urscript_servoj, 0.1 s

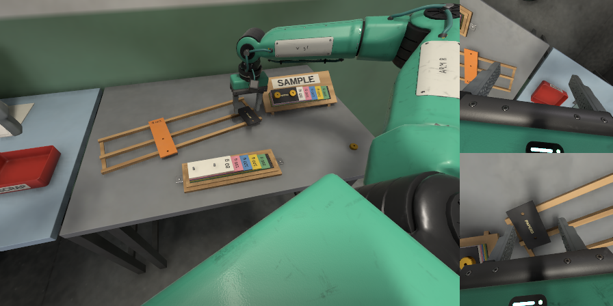R joints 113 65 -121 103 -82 78 -124, 558 -412 67, -1 1 -100, 36 93 1, 67. L joints 117 40 -84 111 -62 104 -104, 462 151 319, 0 0 -100, 0 100 0, 110. Torso joints 546. Base. Camera 118 -44 512, 53 -36 -77, -56 -83 0
servoj([1.9695, 1.1278, -2.1060, 1.7957, -1.4363, 1.3653, -2.1671]) # right
rq_move(100) # right
servoj([2.0406, 0.7047, -1.4598, 1.9453, -1.0758, 1.8104, -1.8197]) # left
rq_move(0) # left
set_torso([0.546])
set_base([0.000, 0.000, 0.0000])

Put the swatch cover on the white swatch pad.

servoj([1.9544, 1.1375, -2.0919, 1.7452, -1.4419, 1.3731, -2.4137]) # right
